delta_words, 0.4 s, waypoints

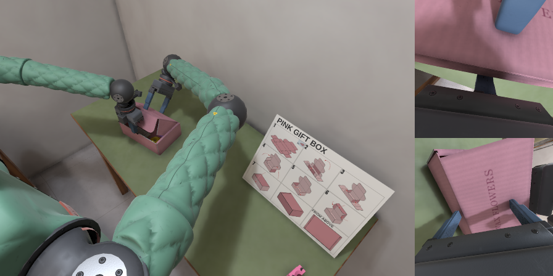R -251 835 893, -43 68 -59, -40 -73 -56, 110. L -327 856 787, 0 100 -1, 81 0 -58, 0. Base. Camera 959, -2 76 65, 100 2 0

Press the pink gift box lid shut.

R left 10 down 14 near 12 tipaway 13 tipright 9 close 1 L right 2 down 6 away 4 tipaway 0 open 1 B500500500
